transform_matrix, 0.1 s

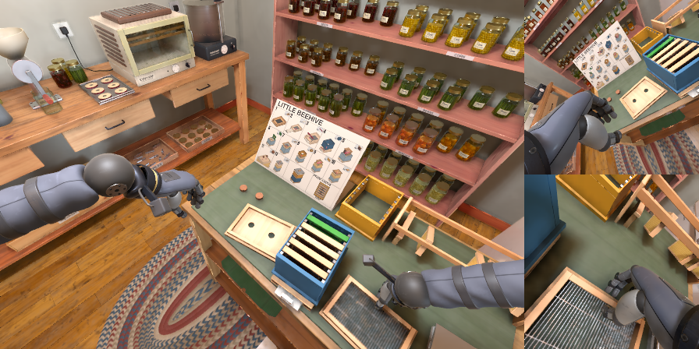R 307 -375 829, -18 24 -95, 58 -76 -30, 22, tips 15 28 124, 24 65 125, 6 66 125, -10 40 66, -21 39 60. L 501 128 1099, 0 0 -100, -71 71 0, 24, tips 15 -27 124, 21 -66 125, 4 -66 125, -12 -67 122, -28 -68 109. Base. Camera 130 -9 1586, 69 -8 -72, -12 -99 0
right matrix: 0.791 0.583 -0.183 0.307 0.611 -0.755 0.238 -0.375 0.000 -0.300 -0.954 0.829; gripper: 0.022; thumb: 0.015 0.028 0.124; index: 0.024 0.065 0.125; middle: 0.006 0.066 0.125; ring: -0.010 0.040 0.066; little: -0.021 0.039 0.060
left matrix: -0.706 -0.708 0.001 0.501 -0.708 0.706 0.000 0.128 -0.001 -0.001 -1.000 1.099; gripper: 0.024; thumb: 0.015 -0.027 0.124; index: 0.021 -0.066 0.125; middle: 0.004 -0.066 0.125; ring: -0.012 -0.067 0.122; little: -0.028 -0.068 0.109
base: 0.000 0.000 0.000

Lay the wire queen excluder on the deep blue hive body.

right matrix: 0.792 0.583 -0.183 0.307 0.611 -0.755 0.237 -0.375 0.000 -0.300 -0.954 0.830; gripper: 0.016; thumb: 0.015 0.031 0.124; index: 0.024 0.060 0.125; middle: 0.006 0.062 0.125; ring: -0.010 0.040 0.067
left gripper: 0.023; thumb: 0.015 -0.028 0.124
